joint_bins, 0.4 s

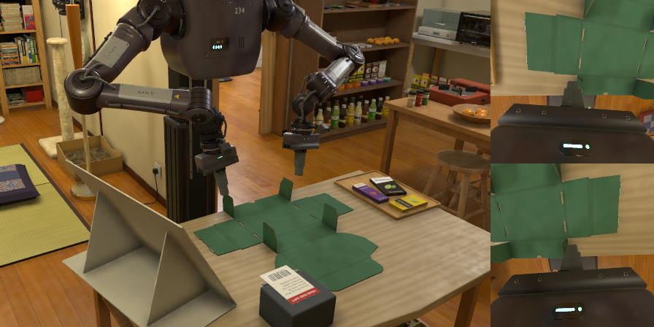R joints 35 54 -66 122 -68 -42 140, 347 -141 857, 19 15 -97, -1 -99 -15, 0. L joints 37 52 -68 121 -68 -42 139, 352 131 856, 19 -15 -97, -2 -99 15, 0. Torso joints 800. Base. Camera 1417 -823 1494, -75 53 -40, 56 83 3

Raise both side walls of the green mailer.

125 158 136 106 155 141 77 0 127 156 135 105 153 140 76 0 128 128 128 128
